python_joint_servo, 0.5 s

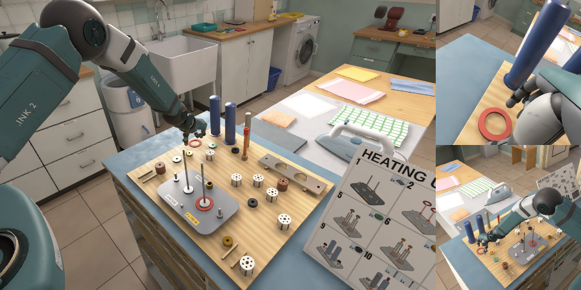R joints -19 53 93 -6 28, 671 241 40, 1 31 -95, 100 -6 0, 38, tips 15 10 124, 15 83 125, 6 43 74. Torso joints 709. Base. Camera 204 -392 592, 55 58 -60, 72 -69 -2
arm.servo_j([-0.331, 0.927, 1.624, -0.113, 0.497])
arm.gripper.move(0.038)
arm.move_thumb(0.015, 0.010, 0.124)
arm.move_index(0.015, 0.083, 0.125)
arm.move_middle(0.006, 0.043, 0.074)
torso.move(0.709)
base.move(0.000, 0.000, 0.000)

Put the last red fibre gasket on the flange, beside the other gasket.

arm.servo_j([-0.334, 0.985, 1.570, -0.121, 0.496])
arm.gripper.move(0.036)
arm.move_thumb(0.015, 0.013, 0.124)
arm.move_index(0.015, 0.080, 0.125)
